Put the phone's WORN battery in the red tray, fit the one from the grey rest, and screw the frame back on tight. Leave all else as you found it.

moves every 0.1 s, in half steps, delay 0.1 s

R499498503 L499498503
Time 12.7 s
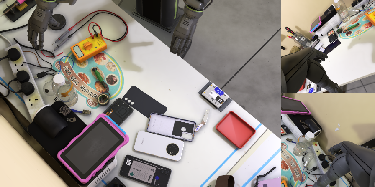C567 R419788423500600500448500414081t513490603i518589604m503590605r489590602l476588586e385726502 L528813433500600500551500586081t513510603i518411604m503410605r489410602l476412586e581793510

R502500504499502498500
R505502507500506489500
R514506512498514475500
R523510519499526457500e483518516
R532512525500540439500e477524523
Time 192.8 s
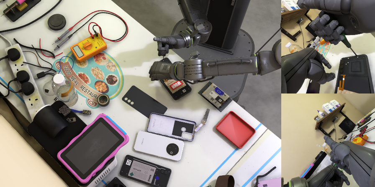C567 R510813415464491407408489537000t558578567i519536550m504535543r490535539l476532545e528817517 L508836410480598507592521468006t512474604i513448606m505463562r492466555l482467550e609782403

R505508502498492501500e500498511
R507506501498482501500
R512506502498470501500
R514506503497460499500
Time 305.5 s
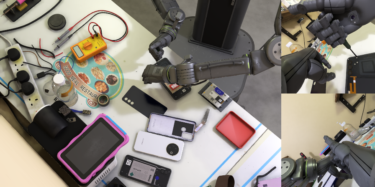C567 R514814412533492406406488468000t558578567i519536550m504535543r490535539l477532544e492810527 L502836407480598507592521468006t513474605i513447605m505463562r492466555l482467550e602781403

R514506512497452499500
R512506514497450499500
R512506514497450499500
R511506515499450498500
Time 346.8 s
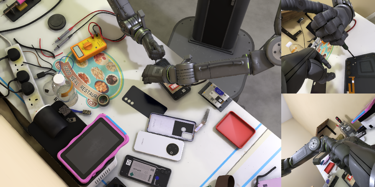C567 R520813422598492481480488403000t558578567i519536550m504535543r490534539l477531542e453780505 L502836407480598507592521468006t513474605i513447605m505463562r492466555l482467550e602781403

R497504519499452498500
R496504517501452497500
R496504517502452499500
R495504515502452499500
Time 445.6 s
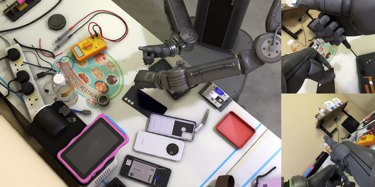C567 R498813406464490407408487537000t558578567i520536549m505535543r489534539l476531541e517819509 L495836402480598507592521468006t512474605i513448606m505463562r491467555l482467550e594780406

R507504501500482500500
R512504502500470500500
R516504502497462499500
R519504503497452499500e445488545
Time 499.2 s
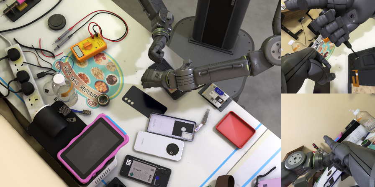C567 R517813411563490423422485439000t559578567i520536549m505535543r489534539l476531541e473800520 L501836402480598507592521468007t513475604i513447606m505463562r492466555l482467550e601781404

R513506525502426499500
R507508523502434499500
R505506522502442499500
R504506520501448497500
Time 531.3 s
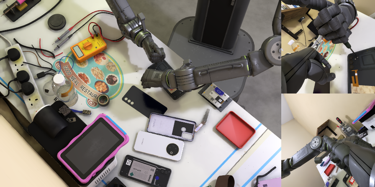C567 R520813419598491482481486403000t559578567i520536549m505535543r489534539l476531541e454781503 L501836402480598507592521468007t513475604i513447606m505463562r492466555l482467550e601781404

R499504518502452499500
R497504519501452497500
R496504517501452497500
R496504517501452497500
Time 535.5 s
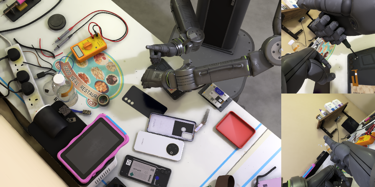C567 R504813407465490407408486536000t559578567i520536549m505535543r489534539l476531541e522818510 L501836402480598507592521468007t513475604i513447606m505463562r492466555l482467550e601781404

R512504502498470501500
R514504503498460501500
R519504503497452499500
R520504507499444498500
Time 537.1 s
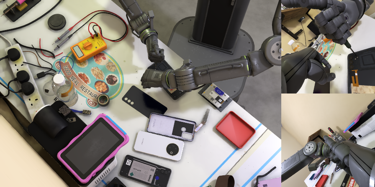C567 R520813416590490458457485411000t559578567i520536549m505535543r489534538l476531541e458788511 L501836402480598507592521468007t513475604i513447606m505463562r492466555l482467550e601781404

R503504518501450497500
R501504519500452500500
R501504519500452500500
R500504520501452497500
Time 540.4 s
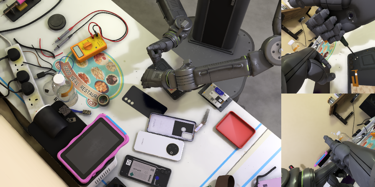C567 R505812407484489402403485517000t558578567i520536549m505535543r489534538l476531541e514818516 L501836402480598507592521468007t513475604i513447606m505463562r492466555l482467550e601781404

hold
R497502503
R497504503
R499504503500502500500
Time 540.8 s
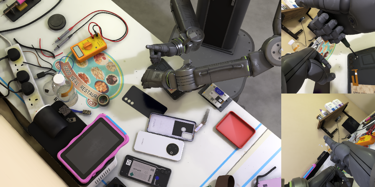C567 R503813407464489407408486537000t558578567i520536549m505535543r489534538l476531541e523819510 L501836402480598507592521468007t513475604i513447606m505463562r492466555l482467550e601781404

R501504502
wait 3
R501504502
R502506504500498500500
R505506502500490500500
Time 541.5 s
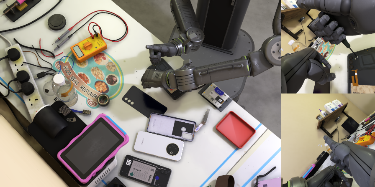C567 R503813407464490407408486537000t559578567i520536549m505535543r489534539l476531541e523819510 L501836402480598507592521468007t513475604i513447606m505463562r492466555l482467550e601781404

R508506503500482500500
R512506502499470498500
R514504503497462499500e442492533
R519504503497452499500e425488538
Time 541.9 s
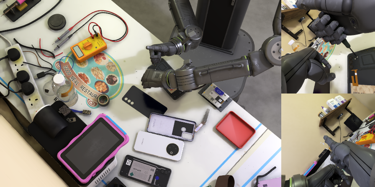C567 R505813407475491404405486526000t559578567i520536549m505535543r489534539l476531541e517818514 L501836402480598507592521468007t513475604i513447606m505463562r492466555l482467550e601781404

R520504507497444499500
R524506510498434501500
R526504511498428501500
R528504514499422498500
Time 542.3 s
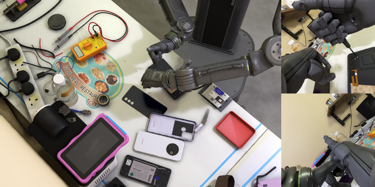C567 R509813407508490401401485493000t559578567i520536549m505535543r489534539l476531541e501814521 L501836402480598507592521468007t513475604i513447606m505463562r492466555l482467550e601781404

R527504517499418498500
R526504520499416498500
R523504523500416500500
R521506524500416500500
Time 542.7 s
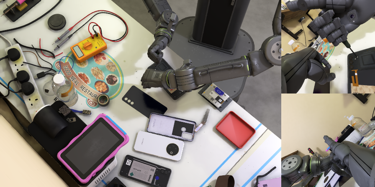C567 R515813410553490416415485449000t559578567i520536549m505535543r489534539l476531541e478804522 L501836402480598507592521468007t513475604i513447606m505463562r492466555l482467550e601781404

R517506525502420499500
R513506525502426499500
R507506523502434499500
R505506522502442499500
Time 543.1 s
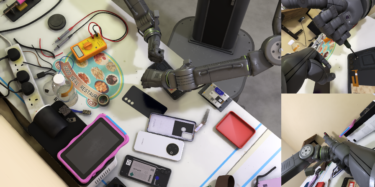C567 R519813415584490447446485417000t559578567i520536549m505535543r489534538l476531541e461790513 L501836402480598507592521468007t513475604i513447606m505463562r492466555l482467550e601781404

R504506520501448497500
R502506521501450497500
R501506519501452497500
R500506520502452499500
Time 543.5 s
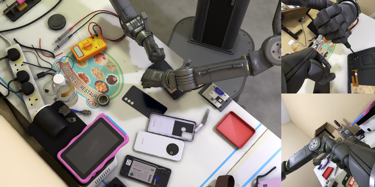C567 R520813419596491475474485405000t559578567i520536549m505535543r489534539l476531541e455783505 L501836402480598507592521468007t513475604i513447606m505463562r492466555l482467550e601781404

R499506518502452499500
R499506518502452499500
R497506519501452497500
R496506517501452497500
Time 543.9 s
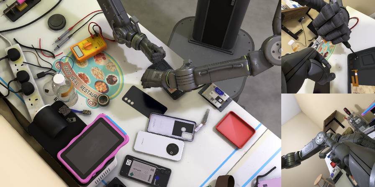C567 R520813422600491502501485401000t559578567i520536549m505535543r489534539l476531541e453779497 L501836402480598507592521468007t513475604i513447606m505463562r492466555l482467550e601781404

R494504518504452498500
R495506515504458498500
R495506513504464498500
R498502510502476499500
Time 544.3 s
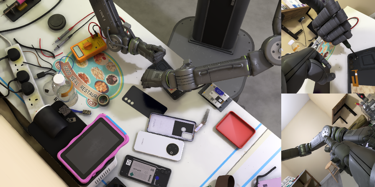C567 R519813426596491528526486405000t559578567i520536549m505535543r489534539l476531541e453778490 L501836402480598507592521468007t513475604i513447606m505463562r492466555l482467550e601781404

R500498506
R502494504
R501490502
hold
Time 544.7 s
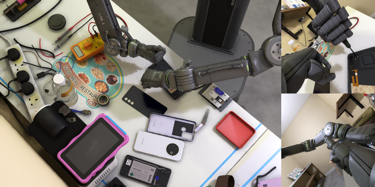C567 R519813427593491535534486407000t559578567i520536549m505535543r489534538l476531541e453777488 L501836402480598507592521468007t513475604i513447606m505463562r492466555l482467550e601781404

hold
hold
hold
R507496486499544498500
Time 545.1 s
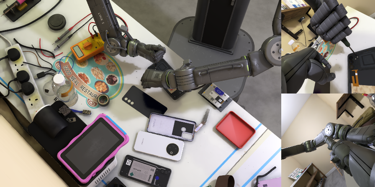C567 R519812427593490535534486407000t559578567i520536549m505535543r489534538l476531541e453777488 L501836402480598507592521468007t513475604i513447606m505463562r492466555l482467550e601781404

R513494473499586498500
R511494463499618498500
R503496462502626499500e536562617
R496500460503628501500
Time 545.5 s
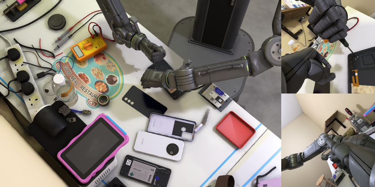C567 R520810419597488479477484404000t559578567i520536549m505535543r489534538l476531541e454782505 L501836403480598507592521468007t513475604i513447606m505463562r492466555l482467550e601781404

R491504463504628500500
R480506467504628500500e667640603
R467506473506632498500e700634572
R458506478506634498500
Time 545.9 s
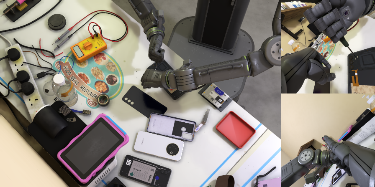C567 R516810410557488419418484445000t559578567i520536549m505535543r489534538l476531541e478804521 L501836402480598507592521468007t513475604i513447606m505463562r492466555l482467550e601781404

R455506482506634498500
R455508491504632498500
R459508495504626498500
R475506502501590497500
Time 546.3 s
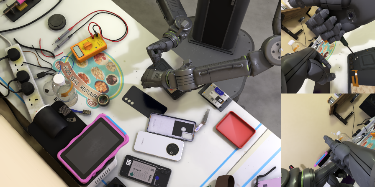C567 R505812407484489402403485517000t559578567i520536549m505535543r489534538l476531541e514818516 L501836402480598507592521468007t513475604i513447606m505463562r492466555l482467550e601781404

R490504502501548497500
R497502503
R499502503
R499504503
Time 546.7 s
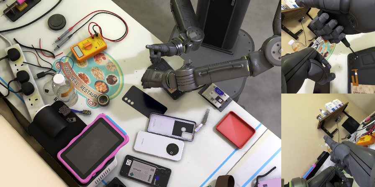C567 R503813407464490407408486537000t559578567i520536549m505535543r489534538l476531541e523818510 L501836402480598507592521468007t513475604i513447606m505463562r492466555l482467550e601781404

R501504502
hold
hold
hold
R501502502
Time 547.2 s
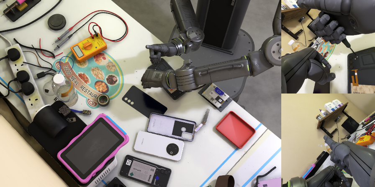C567 R503813407464490407408486537000t559578567i520536549m505535543r489534539l476531541e523818510 L501836402480598507592521468007t513475604i513447606m505463562r492466555l482467550e601781404

hold
R501504502
R502506504
R503506503500492500500
R507506501500482500500
R512506502498470501500
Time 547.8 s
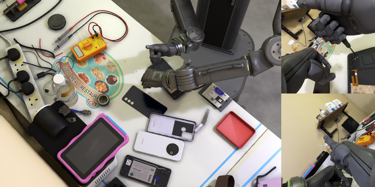C567 R504813407466491406407486535000t559578567i520536549m505535543r489534539l476531541e522818511 L501836402480598507592521468007t513475604i513447606m505463562r492466555l482467550e601781404

R514504503497460499500e438494533
R518504506497452499500
R520504507497444499500
R523504508498434501500
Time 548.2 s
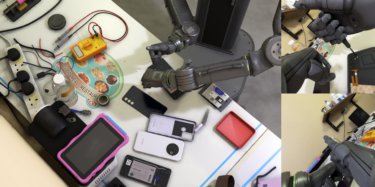C567 R507813407489491401402486512000t559578567i520536549m505535543r489534539l476531541e510817518 L501836402480598507592521468007t513475604i513447606m505463562r492466555l482467550e601781404

R526504511498426501500
R528506514499422498500
R527504517499418498500
R526504520499416498500
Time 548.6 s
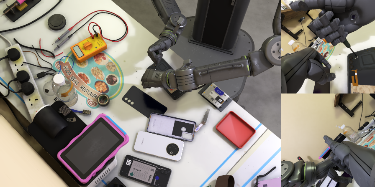C567 R512813408530490405405486471000t559578567i520536549m505535543r489534539l476531541e490810523 L501836402480598507592521468007t513475604i513447606m505463562r492466555l482467550e601781404

R525504522499416498500
R521506524500418500500
R517506525500420500500
R513506525502426499500
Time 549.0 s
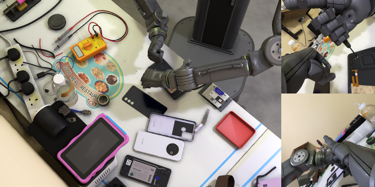C567 R518813412571490431430485430000t559578567i520536549m505535543r489534538l476531541e468797518 L501836402480598507592521468007t513475604i513447606m505463562r492466555l482467550e601781404

R507506523502434499500
R507506521502442499500
R504506520501448497500
R504506520501450497500
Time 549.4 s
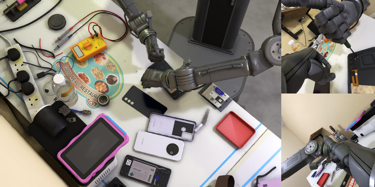C567 R520813417592491462461485409000t559578567i520536549m505535543r489534539l476531541e457786509 L501836402480598507592521468007t513475604i513447606m505463562r492466555l482467550e601781404

R501506519501452497500
R500506520501452497500
R499506518501452497500
R499506518502452499500
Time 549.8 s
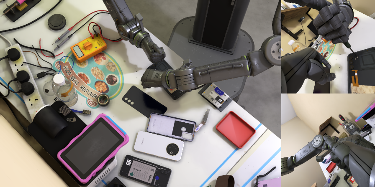C567 R520813421599491488487485402000t559578567i520536549m505535543r489534539l476531541e453780501 L501836402480598507592521468007t513475604i513447606m505463562r492466555l482467550e601781404

R499506518502452499500
R496506517504452498500
R494506518503452497500
R494506516503456497500
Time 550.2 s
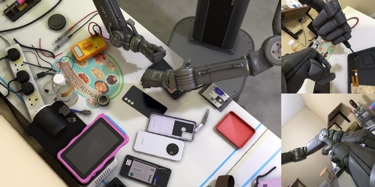C567 R520813424598491516514486402000t559578567i520536549m505535543r489534539l476531541e452778493 L501836402480598507592521468007t513475604i513447606m505463562r492466555l482467550e601781404

R495504513502464499500
R498502510502476499500
R500498506
R502494504
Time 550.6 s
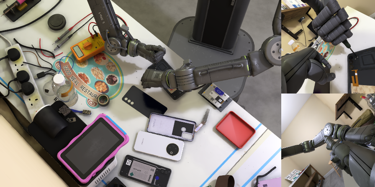C567 R519813427594492534533486407000t559578567i520536549m505535543r489534539l476531541e453777488 L501836402480598507592521468007t513475604i513447606m505463562r492466555l482467550e601781404

R502490504
R503490503501500497500
hold
hold
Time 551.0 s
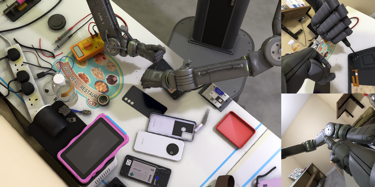C567 R519812427593490535534486407000t559578567i520536549m505535543r489534538l476531541e453777489 L501836402480598507592521468007t513475604i513447606m505463562r492466555l482467550e601781404

hold
hold
R507496486500542500500
R512494471499586498500
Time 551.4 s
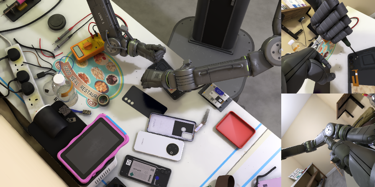C567 R519812426595490530528486405000t559578567i520536549m505535543r489534538l476531541e453777490 L501836402480598507592521468007t513475604i513447606m505463562r492466555l482467550e601781404

R508494462500618500500
R503498460502626499500e536562617
R496502460503628501500e574594619
R491504463504628500500e622624616
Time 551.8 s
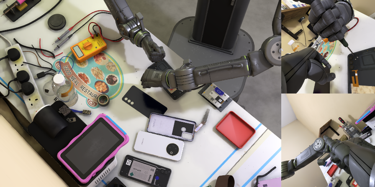C567 R520810416591488461460484410000t559578567i520536549m505535543r489534538l476531541e457786509 L501836403480598507592521468007t513475604i513447606m505463562r492466555l482467550e601781404

R479504465504630500500e667638603
R467506473506632500500e702636573
R458506478506632498500e719618532
R456508484506634498500e724596486
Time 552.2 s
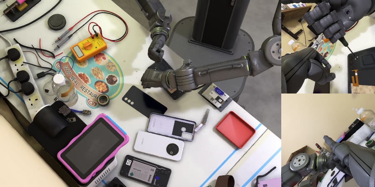C567 R514811409540488409409485462000t559578567i520536549m505535543r489534538l476531541e487809523 L501836402480598507592521468007t513475604i513447606m505463562r492466555l482467550e601781404

R455506491504634498500
R459508495504626498500
R474504500501590497500
R490504502
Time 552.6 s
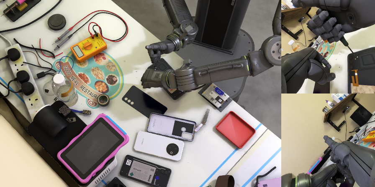C567 R504812407471490405406486530000t559578567i520536549m505535543r489534538l476531541e519818512 L501836402480598507592521468007t513475604i513447606m505463562r492466555l482467550e601781404

R497502503
R499504503
R499504503
R501504502
